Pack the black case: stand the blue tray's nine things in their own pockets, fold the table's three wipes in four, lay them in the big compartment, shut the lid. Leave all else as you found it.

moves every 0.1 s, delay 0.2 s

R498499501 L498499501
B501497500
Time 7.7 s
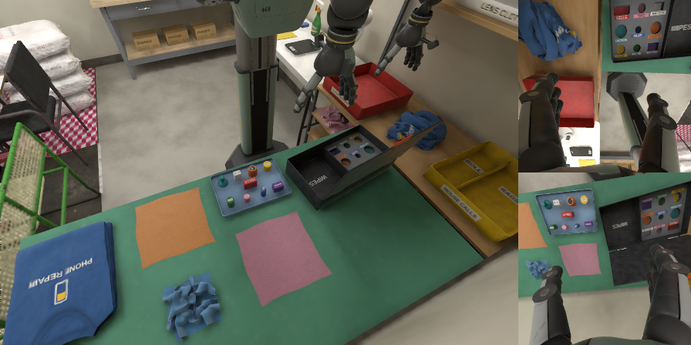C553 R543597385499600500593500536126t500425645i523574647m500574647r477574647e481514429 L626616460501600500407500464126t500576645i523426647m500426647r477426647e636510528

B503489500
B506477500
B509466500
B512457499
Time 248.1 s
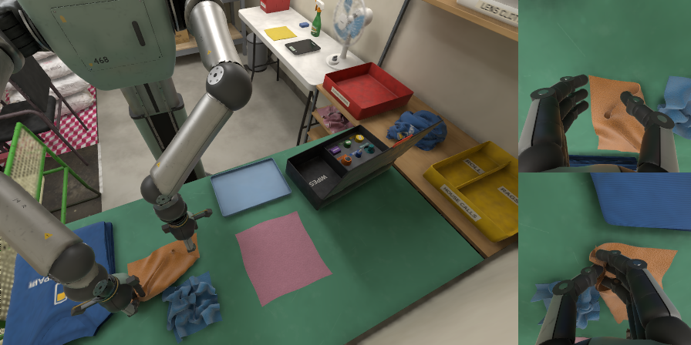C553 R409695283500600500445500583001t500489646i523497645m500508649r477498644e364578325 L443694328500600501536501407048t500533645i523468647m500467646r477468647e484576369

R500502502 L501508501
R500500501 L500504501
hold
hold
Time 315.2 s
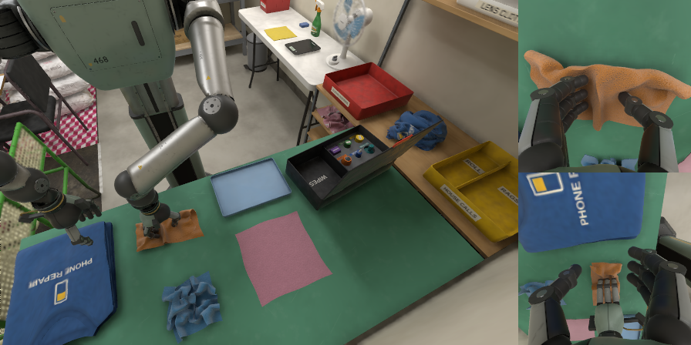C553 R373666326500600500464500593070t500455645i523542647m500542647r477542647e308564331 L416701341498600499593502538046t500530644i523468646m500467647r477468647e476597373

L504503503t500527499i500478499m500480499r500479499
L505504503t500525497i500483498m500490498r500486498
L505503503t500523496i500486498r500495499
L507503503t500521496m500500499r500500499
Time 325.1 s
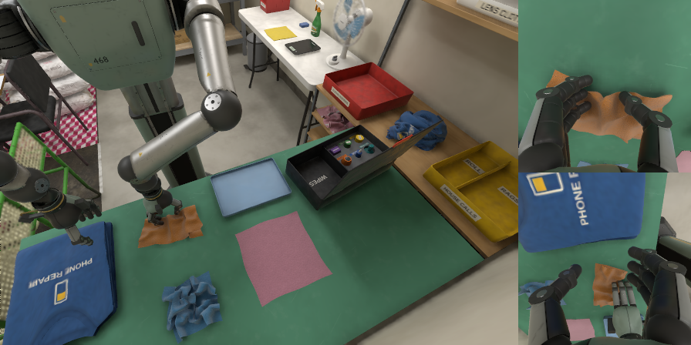C553 R374666326500600500464500593070t500455645i523542647m500542647r477542647e308564331 L416701353499600498593501537046t500531645i523474647m500467647r477474647e478594372

L501500501t500487497i500505499m500507499r500505499
Lt500484495i500507498m500509498r500507498
L501500501t500486496m500509498r500507498
Lt500490497i500506499m500508499r500506499
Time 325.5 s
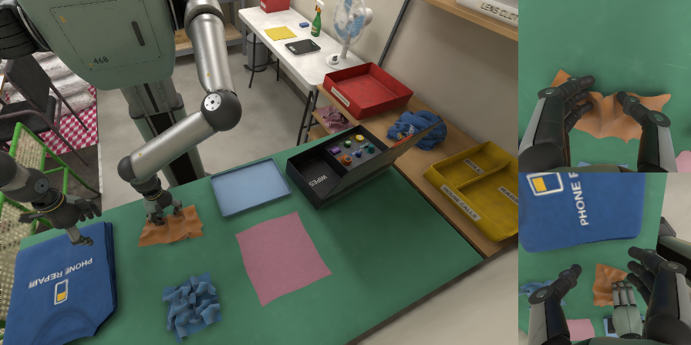C553 R374666326500600500464500593070t500455645i523542647m500542647r477542647e308564331 L416701353499600498593501537038t500524644i523478646m500469646r477476646e478594372

L501500501t500495500
L501501501t500499501
Lt500502502i500501501r500501501
L501501501t500503502m500501501
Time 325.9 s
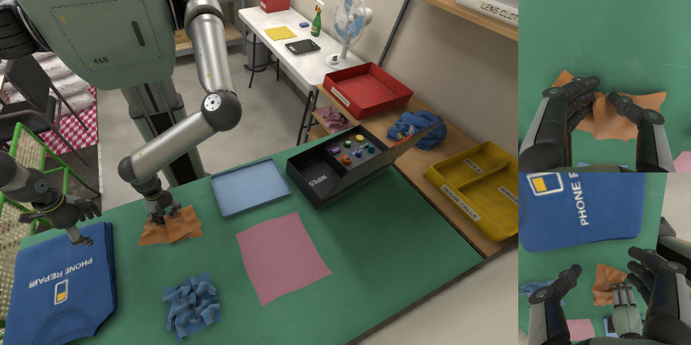C553 R374666326500600500464500593070t500455645i523542647m500542647r477542647e308564331 L416701353499600498593501537019t500514642i523485645m500477645r477483645e478594372

Lt500504502i500499501m500500501
hold
hold
Lt500503502i500500501
L501501502t500503501r500499501
Li500500501
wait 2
L501501501t500502501
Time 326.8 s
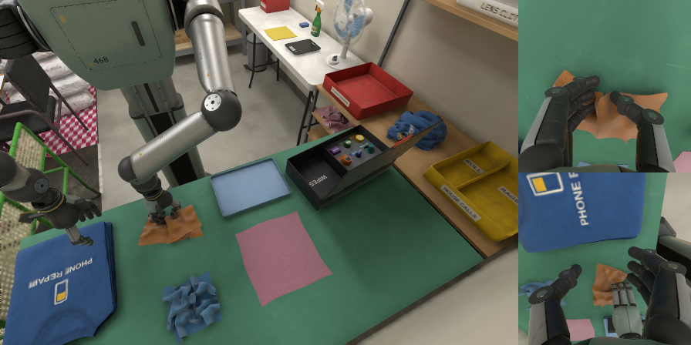C553 R374666326500600500464500593070t500455645i523542647m500542647r477542647e308564331 L416701353499600498593501537023t500518644i523484647m500478646r477483646e478594372

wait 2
Lt500500501i500501499r500500501
Lt500497499i500503499m500502500r500502500
Lt500492497i500505498m500505499r500504499
L501500502t500490496i500505498m500506499r500506498
Li500504499
L501501501i500503499m500504499
Lt500497500i500503500m500503500r500503500
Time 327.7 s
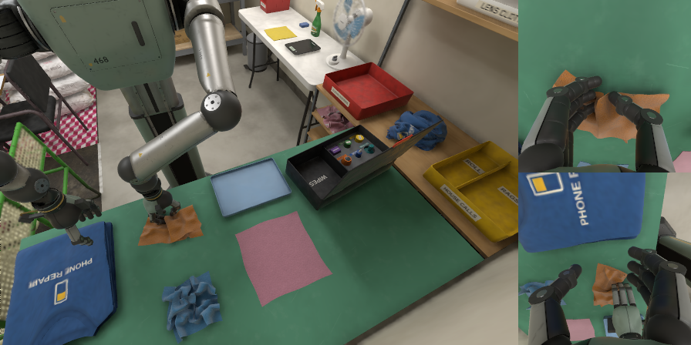C553 R373666326500600500464500593070t500455645i523542647m500542647r477542647e308564331 L416701353499600498593501537015t500513642i523488645m500480645r477486646e478594372

Lt500498500m500503500
Lt500498500
L501501501t500497500i500502500m500504500r500503500
Li500502500
Li500502500r500503500
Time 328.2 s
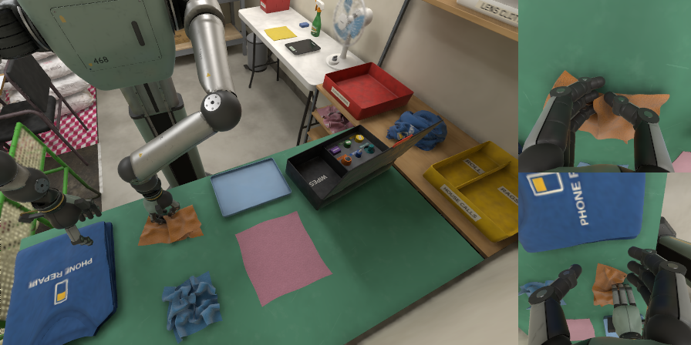C553 R373666326500600500464500593070t500455645i523542647m500542647r477542647e308564331 L416701353499600498593501537007t500508641i523492645m500484645r477489645e478594372

Lt500497499i500502500m500504499r500504499
Lt500496499i500502500m500505499
Lr500504499
Li500502500
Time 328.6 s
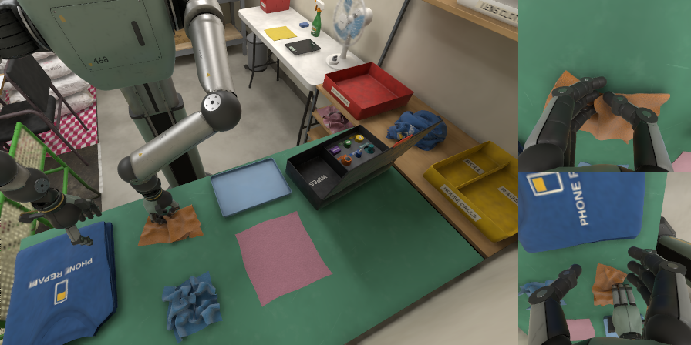C553 R373666326500600500464500593070t500455645i523542647m500542647r477542647e308564331 L416701353499600498593502537004t500507641i523494645m500484645r477491645e478594372

Lr500504499
Lt500496499m500505499
Lm500506499r500504499
L501499501500500500500i500501500
L501497501t500496498r500505499
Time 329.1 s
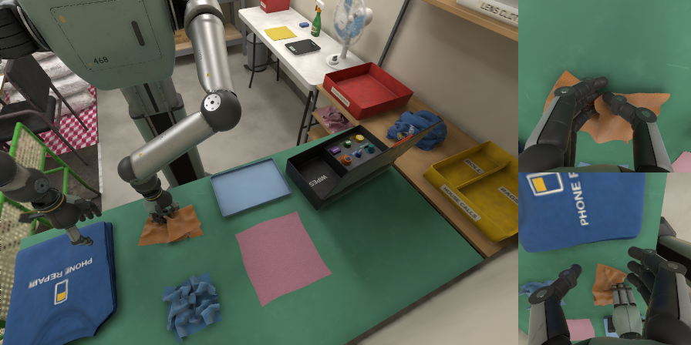C553 R373666326500600500464500593070t500455645i523542647m500542647r477542647e308564331 L416701353499600498593502537004t500506642i523496645m500485646r477491645e478594372

L502495501t500495498i500502500
L502491500m500506499
L501487500r500503499
L501485500t500495498r500503499
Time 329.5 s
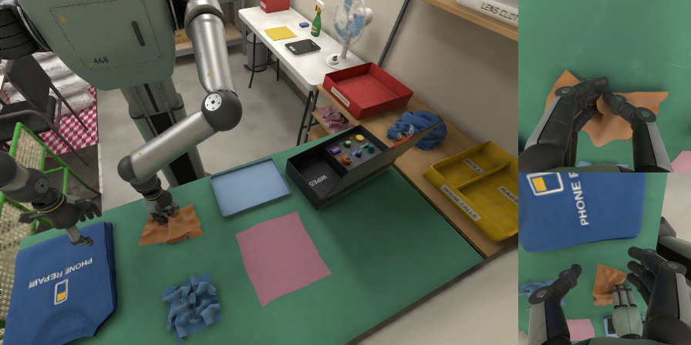C553 R374666326500600500464500593070t500455645i523542647m500542647r477542647e308564331 L416700353499600498593502537002t500506642i523497645m500486646r477494645e478593372

L501485500i500501499m500506498
L501488500t500494497
L501492500
L500495501
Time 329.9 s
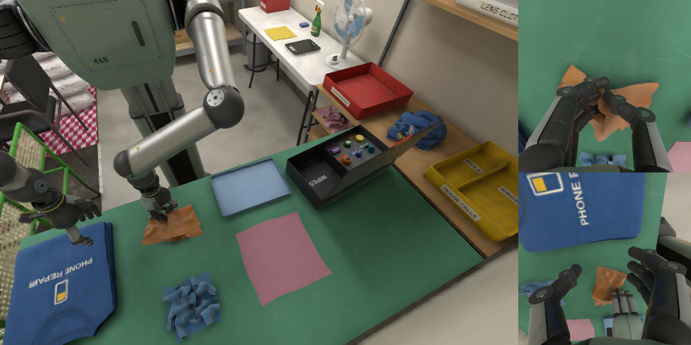C553 R374666326500600500464500593070t500455645i523542647m500542647r477542647e308564331 L416694352499600498593502537001t500505642i523498645m500487646r477496645e480590371

hold
hold
L501501501t500494498
L501502501t500500499i500495502m500502499r500497501
